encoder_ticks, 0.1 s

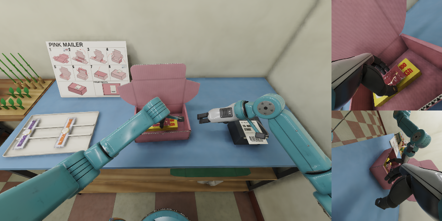R joints 28 37 -20 110 67 -71 -68, 493 -190 103, 44 3 -90, 1 100 4, 60, tips 15 9 124, 22 85 125, 4 84 126. L joints 44 5 -51 88 1 -86 55, 538 22 44, -1 0 -100, -100 -7 1, 48, tips 16 -14 124, 21 -77 125, 4 -77 125. Torso joints 283. Base. Head 0 50. Camera 155 0 574, 64 0 -76, 0 -100 0
2361,2474,1821,3301,2812,1241,1279,60,15,9,124,22,85,125,4,84,126,2543,2101,1466,3052,2054,1073,2668,48,16,-14,124,21,-77,125,4,-77,125,283,0,0,2048,2048,2616

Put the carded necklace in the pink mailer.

2361,2474,1821,3301,2812,1242,1279,61,15,9,124,22,84,125,4,85,126,2542,2103,1467,3054,2055,1074,2668,34,15,-21,124,21,-73,125,4,-75,125,283,0,0,2048,2049,2615
